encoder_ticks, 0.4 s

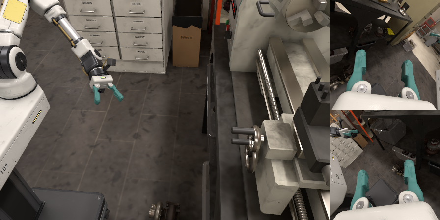R joints 70 23 8 125 -129 -83 -140, 310 -322 1021, 48 78 -39, 80 -58 -17, 72. L joints 97 56 57 137 46 38 55, 373 188 964, 53 -80 -29, -72 -60 35, 72. Torso joints 657. Camera 655 -459 1571, -10 71 -70, 99 11 -3
2840,2310,2138,3468,579,1099,450,72,3149,2682,2695,3607,2566,2477,2670,72,657

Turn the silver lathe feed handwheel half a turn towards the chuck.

2842,2292,2141,3468,579,1088,463,72,3160,2663,2713,3615,2574,2484,2679,72,627
